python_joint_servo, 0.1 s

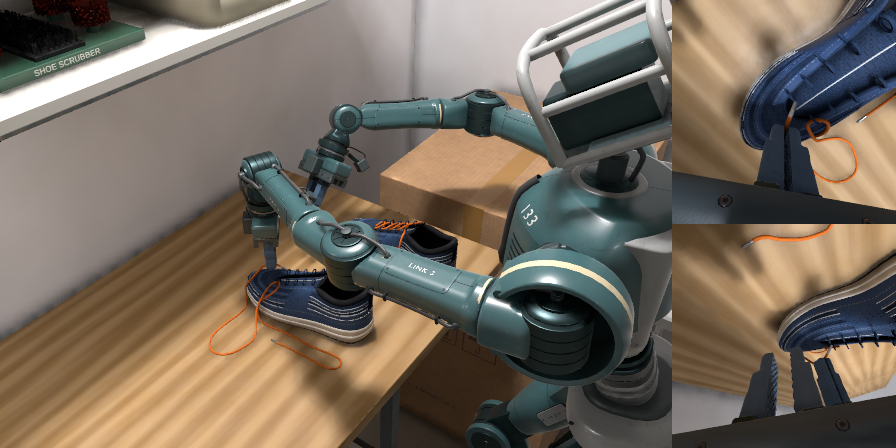R joints 82 38 -81 74 107 -64 -33, 599 -130 142, 18 58 -80, -90 42 10, 14. L joints 86 -7 -80 30 79 -92 63, 608 15 106, -1 1 -100, -46 89 1, 3. Torso joints 372. Base. Camera 24 884 919, 37 -73 -57, -90 -43 -3
right.servo_j([1.437, 0.664, -1.409, 1.284, 1.872, -1.115, -0.583])
right.gripper.move(0.014)
left.servo_j([1.502, -0.117, -1.399, 0.518, 1.378, -1.610, 1.100])
left.gripper.move(0.003)
torso.move(0.372)
base.move(0.000, 0.000, 0.000)

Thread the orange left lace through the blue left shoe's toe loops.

right.servo_j([1.438, 0.664, -1.408, 1.283, 1.873, -1.116, -0.584])
left.gripper.move(0.000)
